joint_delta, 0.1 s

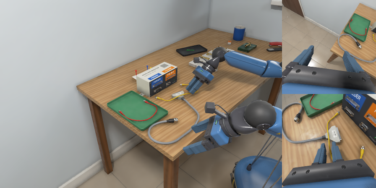R joints 11 -5 111 29 -71 138, 529 -201 36, 61 35 -71, 49 -87 0, 21. L joints 15 1 121 25 -80 152, 560 250 138, 71 -23 -66, -31 -95 0, 94. Torso joints 627. Base. Camera 638 794 681, 12 -82 -56, -99 -11 -6

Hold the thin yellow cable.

R494499473503531491500 L500500501500500500500 B500500500
